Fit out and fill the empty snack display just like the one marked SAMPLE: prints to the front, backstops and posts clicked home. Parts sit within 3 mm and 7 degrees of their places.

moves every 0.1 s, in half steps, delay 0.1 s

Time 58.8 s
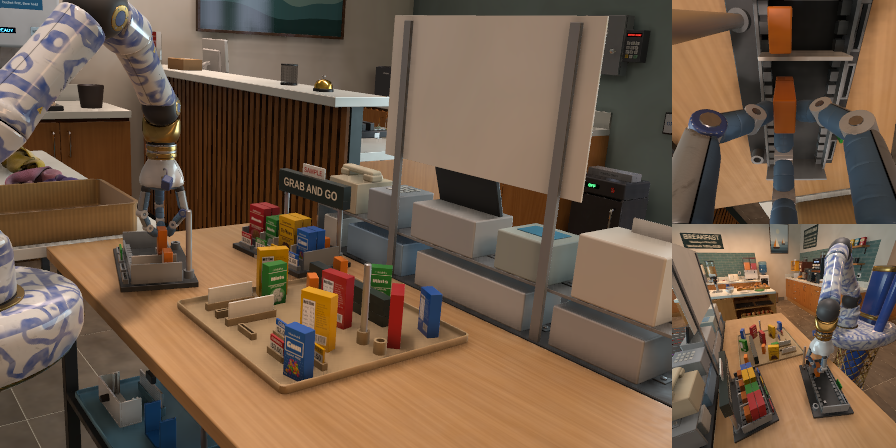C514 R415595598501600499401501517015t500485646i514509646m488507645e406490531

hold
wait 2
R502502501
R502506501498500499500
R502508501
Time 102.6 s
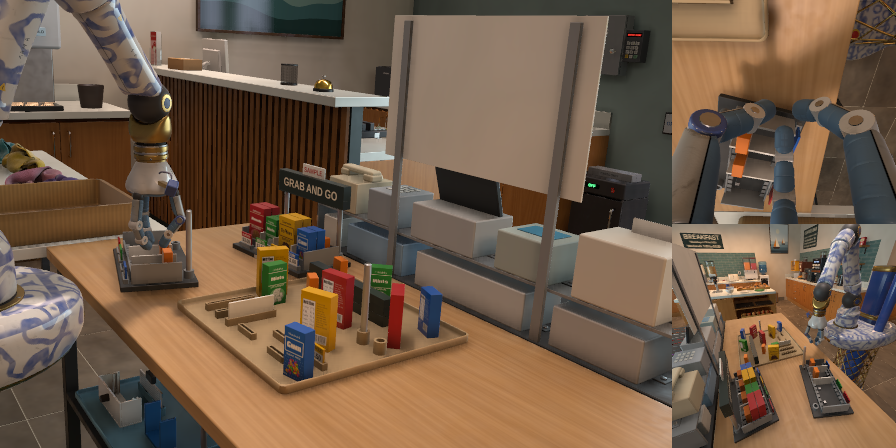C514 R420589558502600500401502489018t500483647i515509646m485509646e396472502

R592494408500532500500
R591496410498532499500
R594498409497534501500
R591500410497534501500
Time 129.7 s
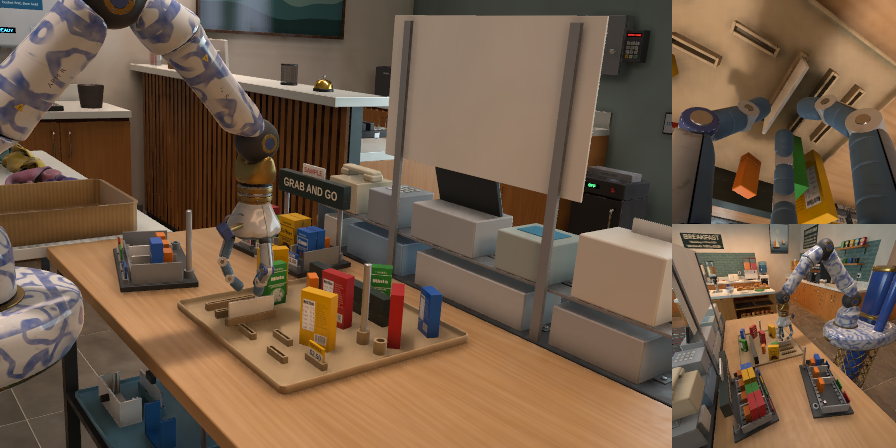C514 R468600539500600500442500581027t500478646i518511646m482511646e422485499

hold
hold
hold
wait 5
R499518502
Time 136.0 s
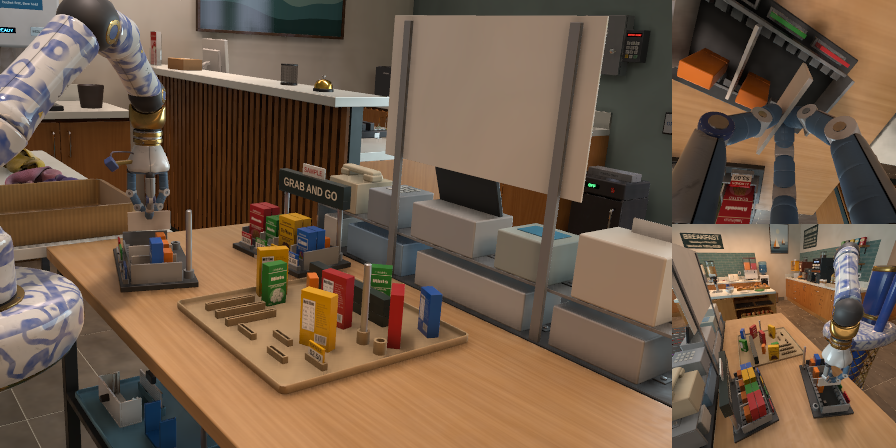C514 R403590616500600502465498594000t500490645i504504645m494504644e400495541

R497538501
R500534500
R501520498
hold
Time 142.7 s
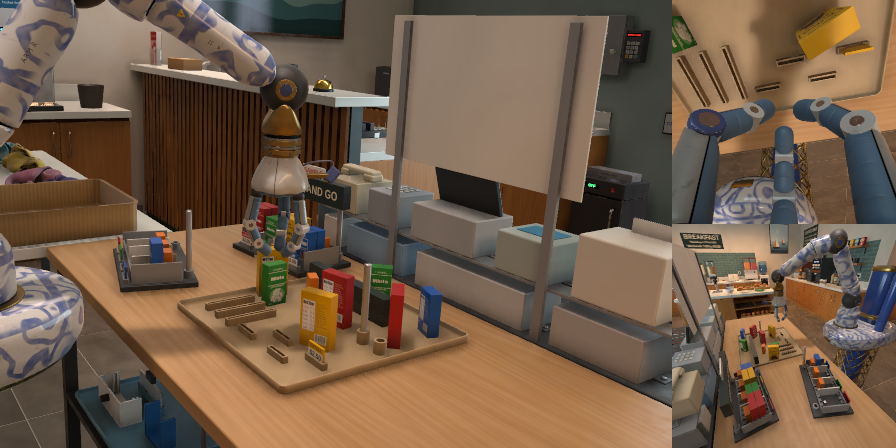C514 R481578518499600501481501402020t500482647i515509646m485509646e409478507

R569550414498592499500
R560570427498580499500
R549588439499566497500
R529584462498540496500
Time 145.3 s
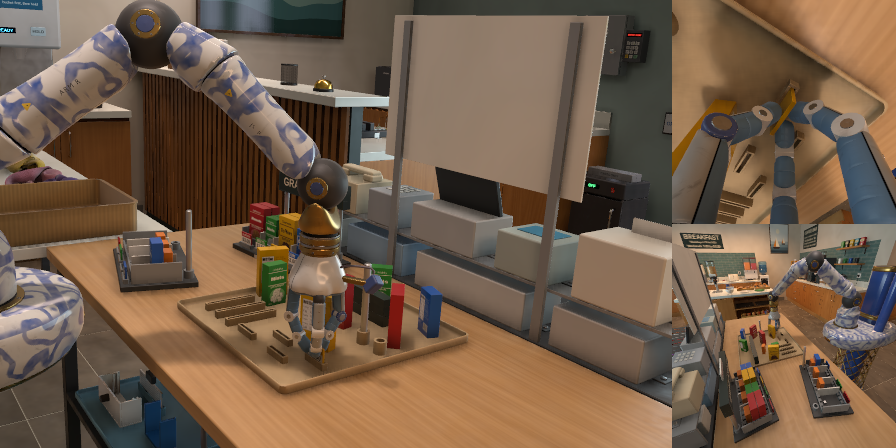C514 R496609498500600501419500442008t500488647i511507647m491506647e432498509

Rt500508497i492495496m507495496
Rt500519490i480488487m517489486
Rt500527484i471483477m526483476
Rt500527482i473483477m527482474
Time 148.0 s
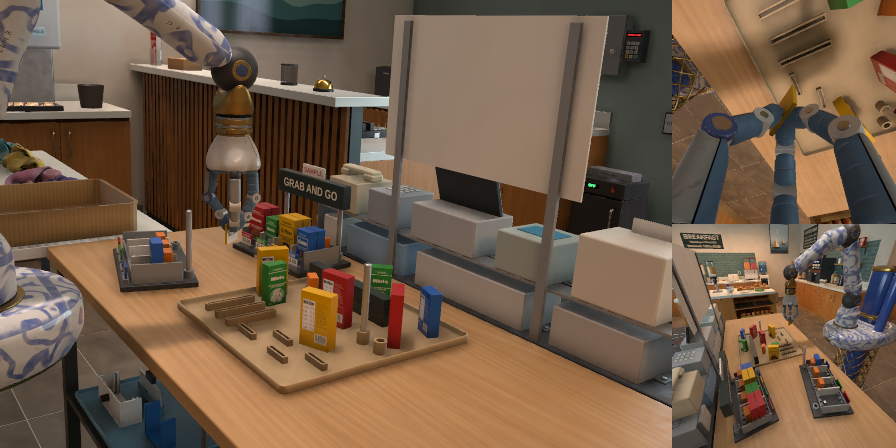C514 R458571533501600500598499478000t500491646i505505644m495504646e396471499

R444498549501408503500
R445498547502408501500
R447498549502408501500
R446500550502406501500
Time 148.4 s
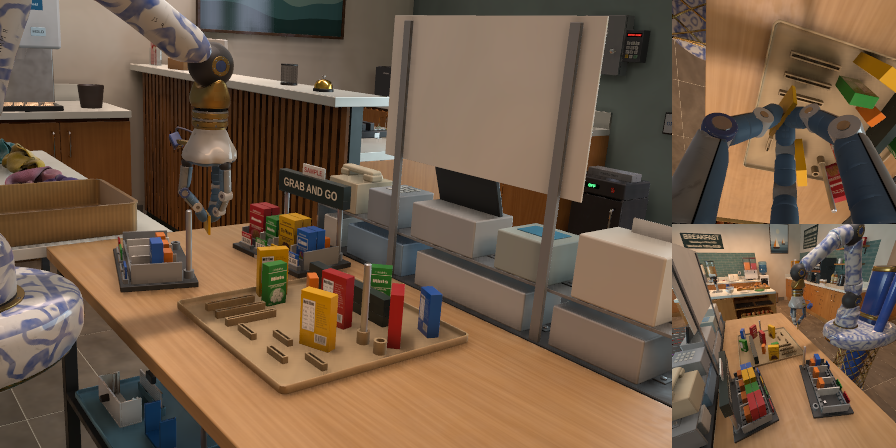C514 R446571544500600500589500545000t500491646i505505644m495504646e392470499

R446502550502406501500
R445502547502406501500
R444502549500406500500
R446504550500408500500t501525483m523478476
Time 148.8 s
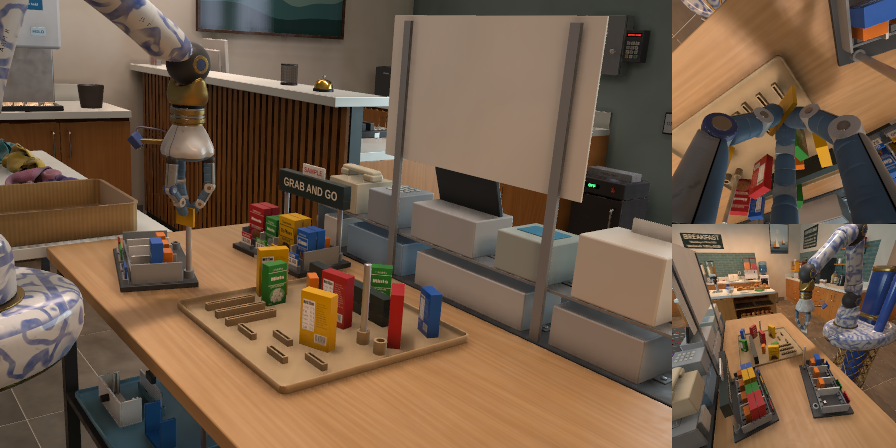C514 R435571554500600500540500592000t500491646i505505644m495504646e389470500

R446506550502406501500t501525483
R447508549501408503500t501525483
R444510549502406501500t501526483
R444510549502408501500t501526483
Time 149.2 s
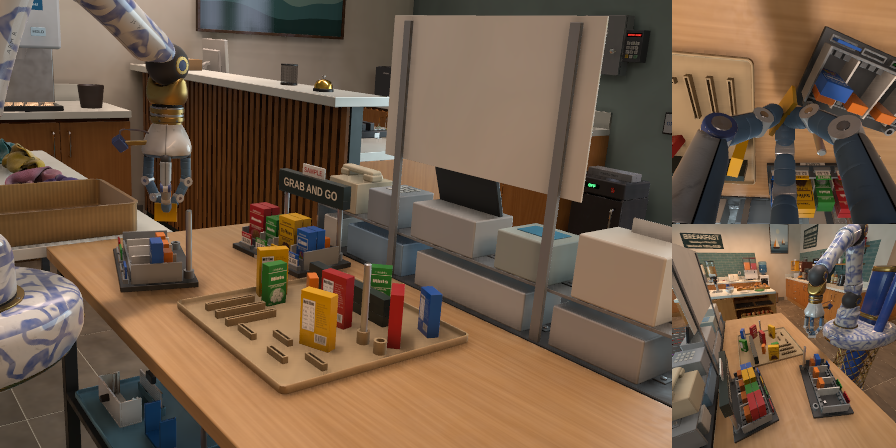C514 R423573565499600499473501596000t500491646i505505644m495504646e389471503

R445512547502408501500t501526483
R444518549502406501500t501526483
R446522550502406501500t501526483
R445526547502406501500t502526483m523477476
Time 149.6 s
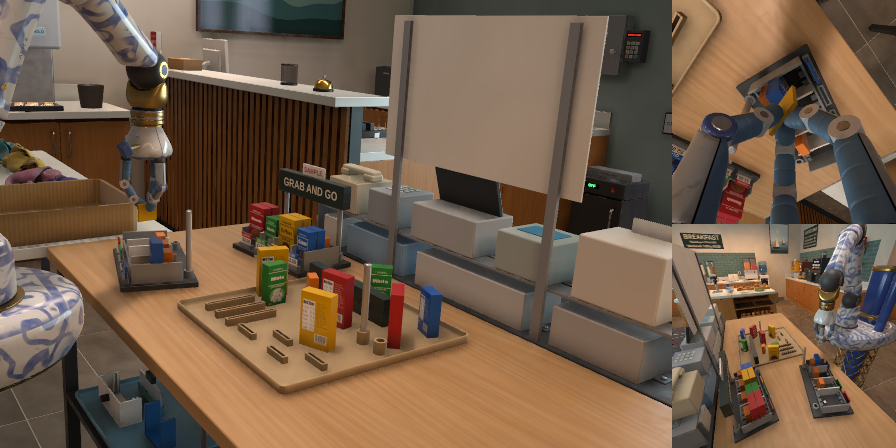C514 R412576575500600499418500557000t500491646i505505644m495504646e391472508

R445534547502408501500t502526483
R445544547503408499500t502526483
R448566544503414499500t502526483
R456584535502428501500t502526483
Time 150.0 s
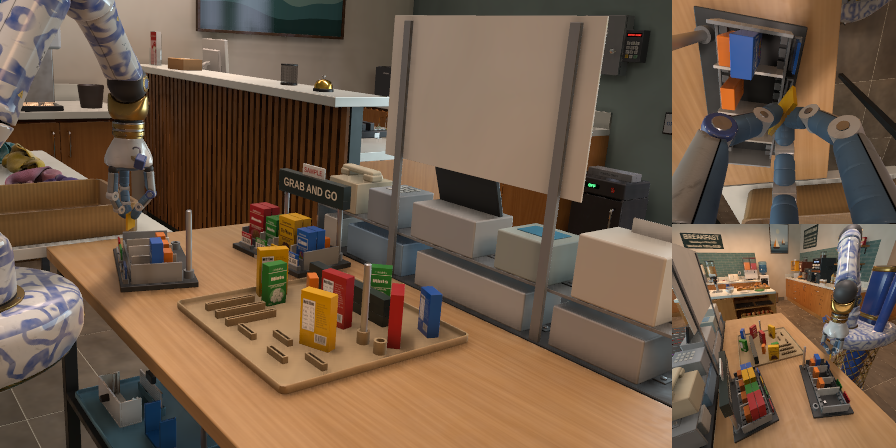C514 R402583584500600499400500500000t500491646i505505644m495504646e396477517

R472580522502454501500t502526482
R489562509501482498500t502526482
R498534499t502526482
Rt502526482
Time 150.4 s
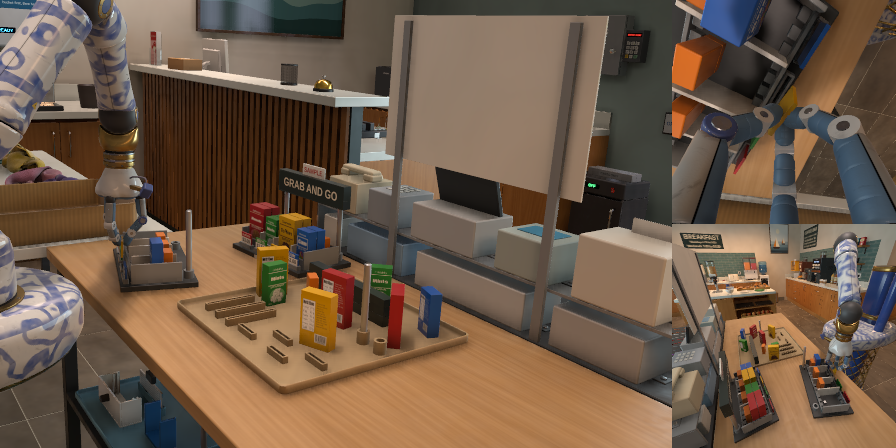C514 R396598590501600499406500465000t500491646i505505644m494504646e401485528

R501500498t502526482
Rt502526482m523477476
Rt502526482
R502500501503498499500t502526482
R500502500503494499500t502526482m522477476
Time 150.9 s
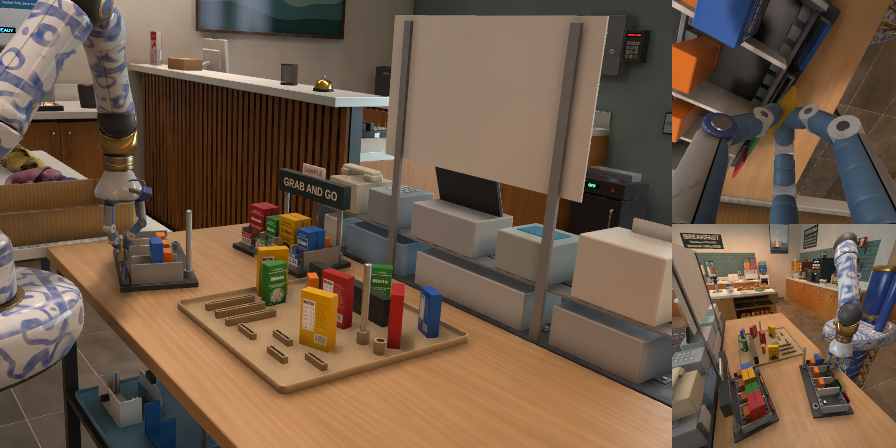C514 R396600590501600499406501465000t500491646i505505644m494504646e401485529

R500502500503492499500t502526482
R500504500503492499500t502526482
R500506500503494499500t502526482
R500508500t502526482
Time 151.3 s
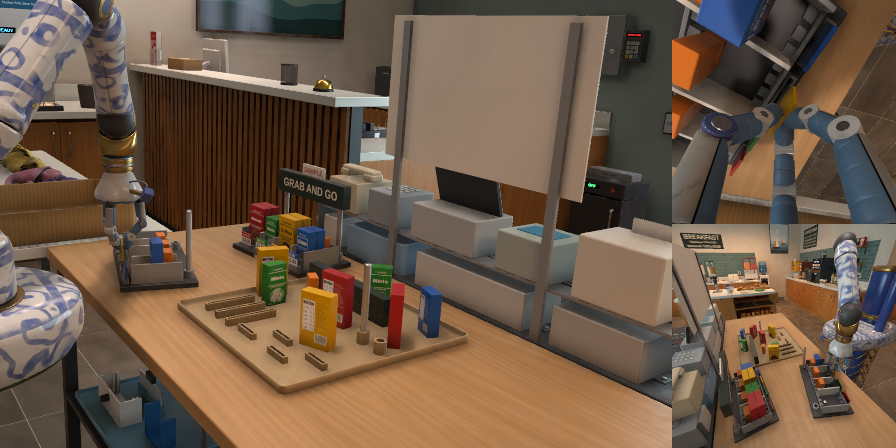C514 R396600590501600501408502461000t500491646i504505644m494504646e401485528

R500510500t502526482
R500510500t502526482
R501510498t502526482
R501510498t502526482
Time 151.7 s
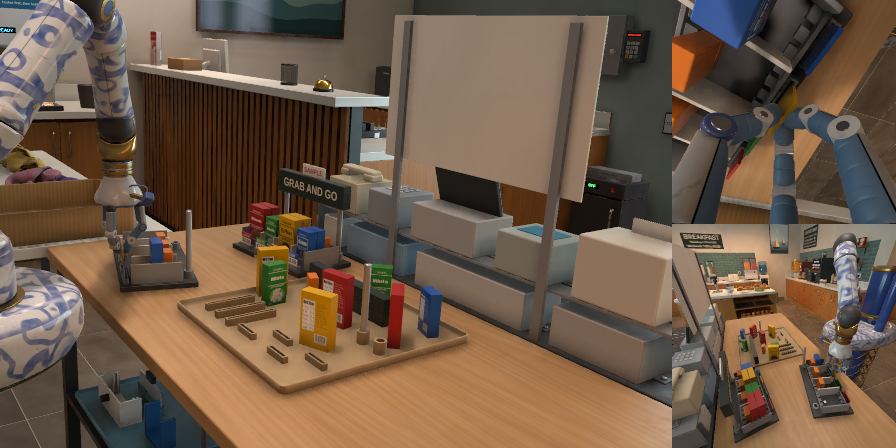C514 R396602590501600502409502460000t500491646i504505644m494504646e402486529

R500508500t502526482m522477477
R500506500t502526482
R500506500t502526482
R500506500t502526482
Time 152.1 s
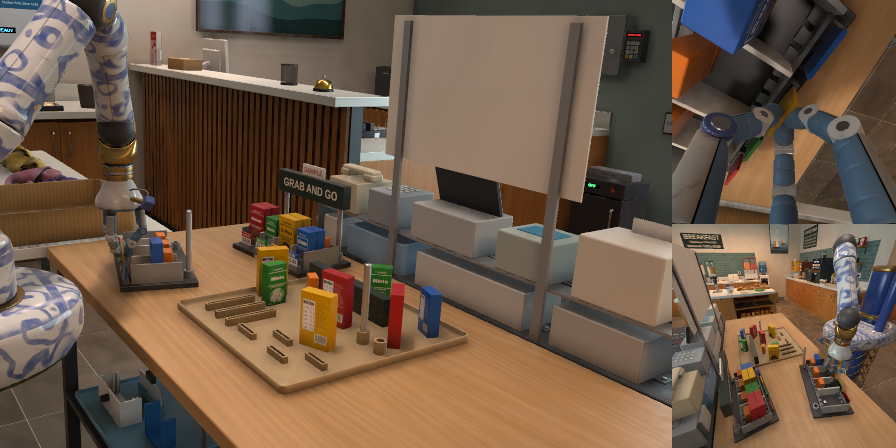C514 R396604590501600502409502460000t500490646i504505644m494503646e402487530

R500506500t502526482
R500506500t502526482
R500500500t502526482
Rt502526482
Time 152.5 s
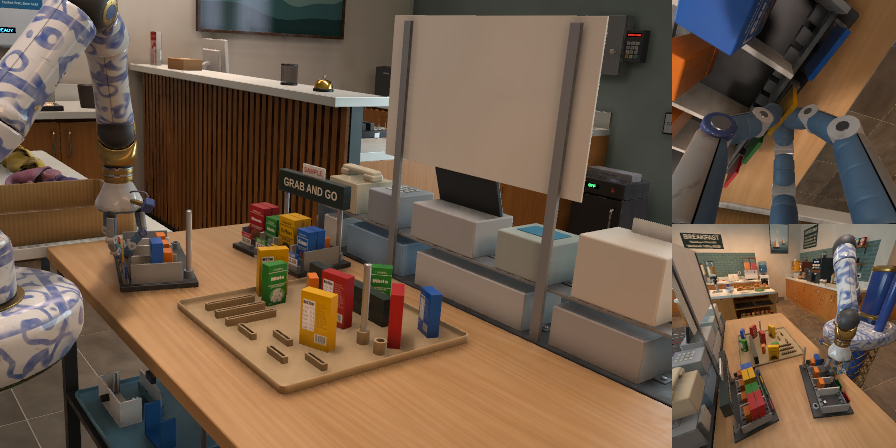C514 R396605590501600502409502460000t500490646i504505644m494503646e402487531

Rt502526482
Rt502526482
Rt502526482
Rt502527482
Rt502527482m521477477
R501498498t502527482
R500496500503498499500t502526482
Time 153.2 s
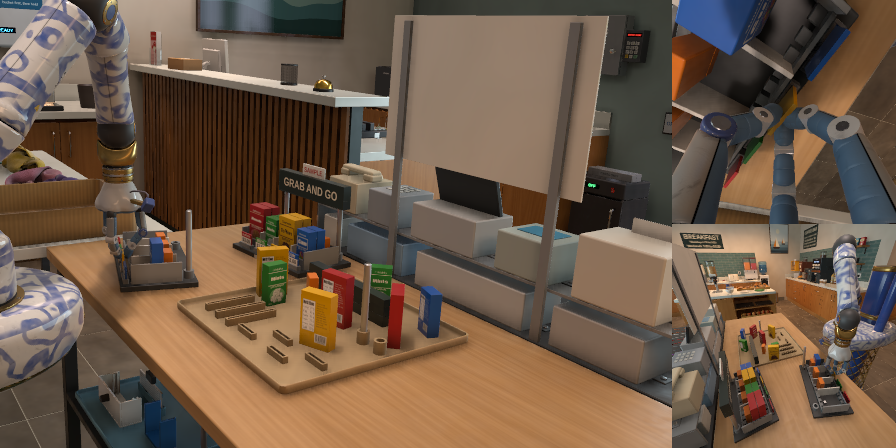C514 R396605590501600502409502460000t500490646i504505644m494503646e402487531

R500496500t502526482
R500498500503498499500t502527482
R500500500502498501500t502527482
R500500500503498502500t502527482m522478477
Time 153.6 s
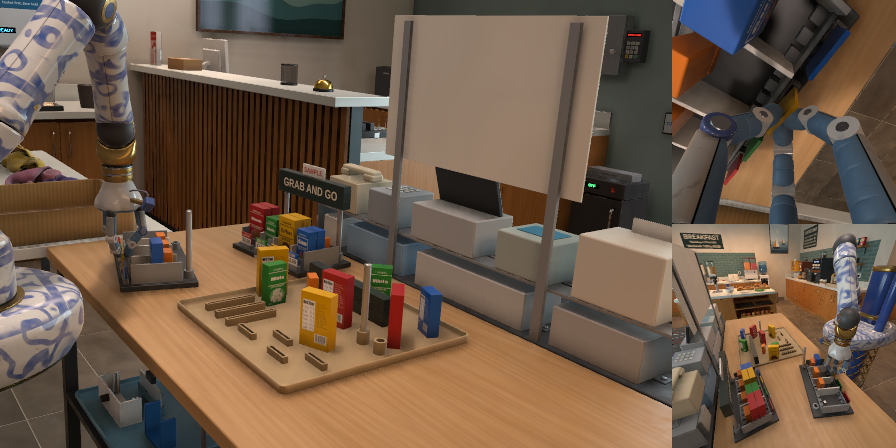C514 R396604590502600503409503459000t500490646i503505644m493503646e402487530

R500502500t502527482
R498504499t502527482
R498506499500498500500t502527482
R500500500500500500500t502527482
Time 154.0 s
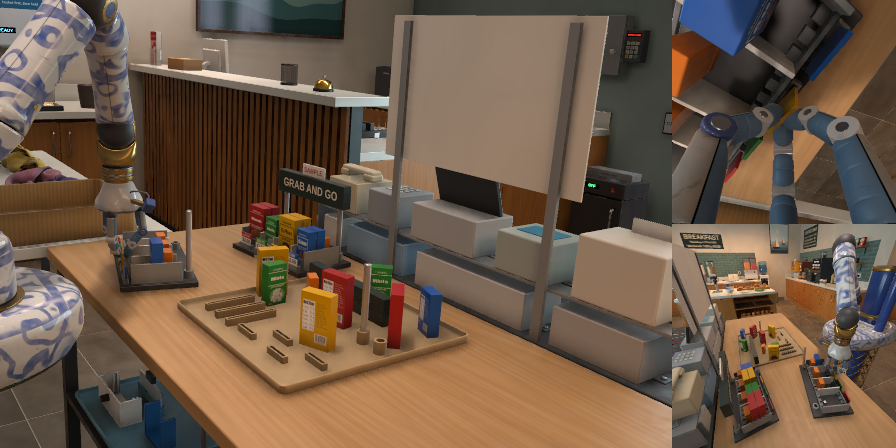C514 R396605590501600505409503458000t500490646i503505644m493503646e402486529

Rt502527482
Rt502527482
Rt502527482
Rt502527482
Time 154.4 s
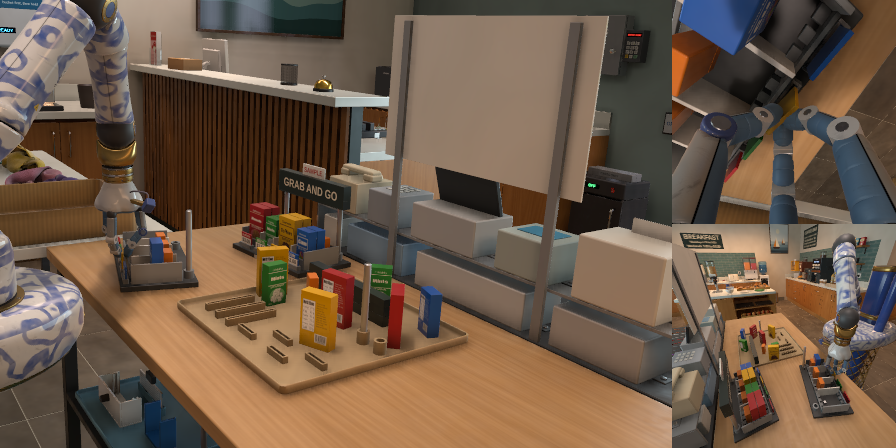C514 R396605590501600505410503457000t500490646i503505644m493503646e402486529

Rt503527482
Rt503527482
R499498497500498500500t503527482
R499496497t503527482
R500496500500498500500t503527482
R500498500500498500500t503527482
R500500500500496500500t503527482m523479477
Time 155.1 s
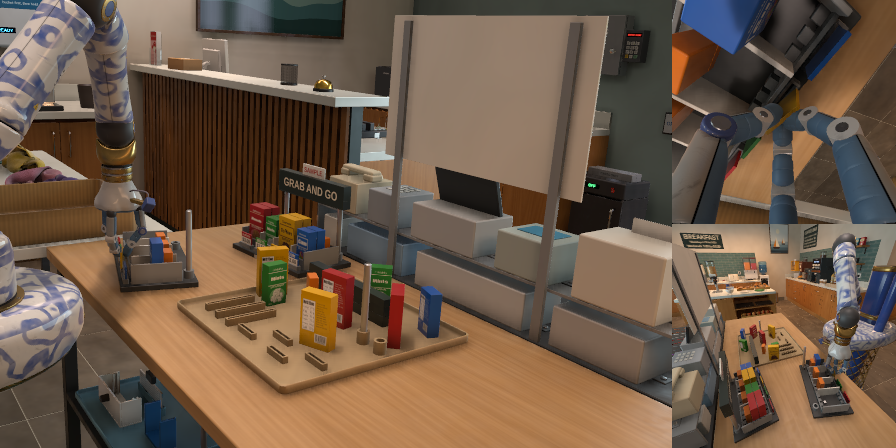C514 R396604590501600505410503456000t500490646i502505643m493502646e402486529

R500500500500496500500t503527482
R500500500500496500500t503527482
R500500500501496498500t503527482i479483479
R500500500501496498500t502527482m525481477
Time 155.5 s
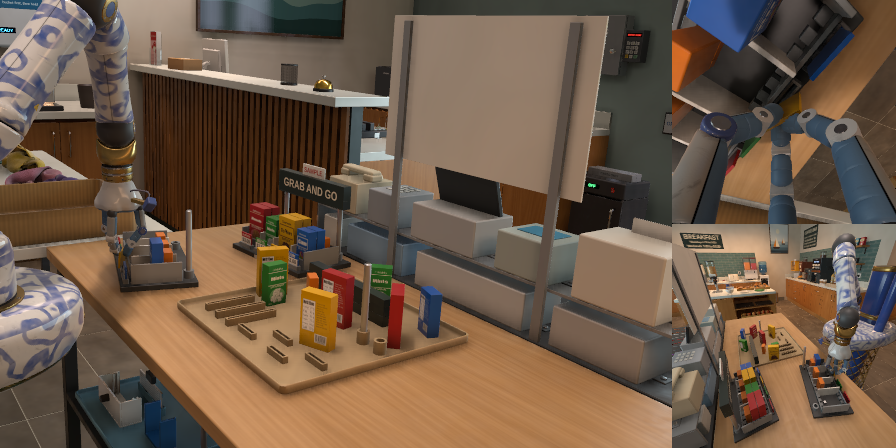C514 R396604590501600505411503454000t500490646i500506643m492501646e403486529

R500498500500496500500t502527482
R500500500500496500500t502527482i482483481m526482477
R500502500500496500500t502527482
R498502499t502527482m527483476
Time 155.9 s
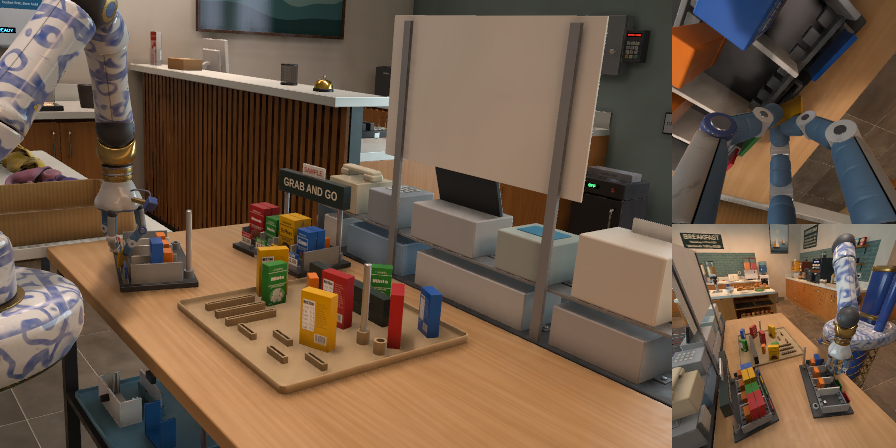C514 R396604590501600506413504451000t500490646i498506641m491501646e403486529

R500502500500498500500t502527482
R500504500t502527482
R500504500t502527482
R500500500t502527482m528484476
